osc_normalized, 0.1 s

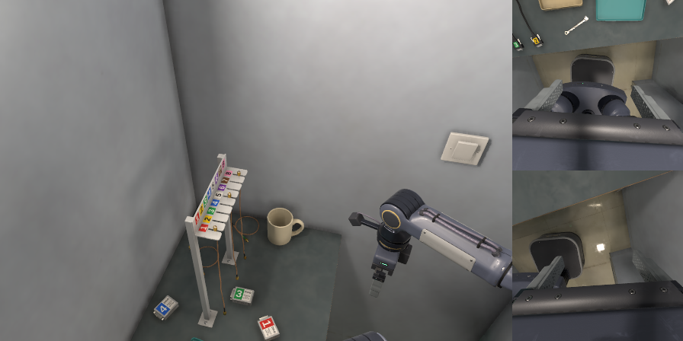R 387 -440 993, 0 0 -100, 0 -100 0, 110. L 377 -29 1144, 0 0 -100, 0 -100 0, 110. Camera 393 193 1859, 33 -65 -68, -89 -45 -1

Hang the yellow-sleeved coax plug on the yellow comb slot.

[0.005, -0.003, 0.076, 0.000, 0.000, 0.000, -1.00, -0.001, 0.004, 0.073, 0.000, 0.000, 0.000, -1.00]
